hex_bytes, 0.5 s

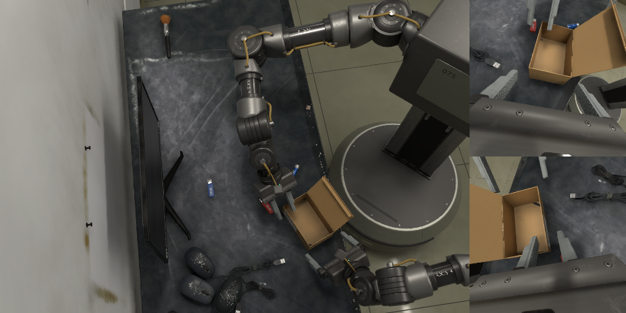R 109 1390 413, 33 77 -55, -86 0 -52, 36. L 222 1392 305, -40 64 65, 86 0 52, 110. Camera 1445, -3 92 39, 100 3 0

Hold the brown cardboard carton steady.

87470753C6AD777A0CAB27D77FE9F1800800800000
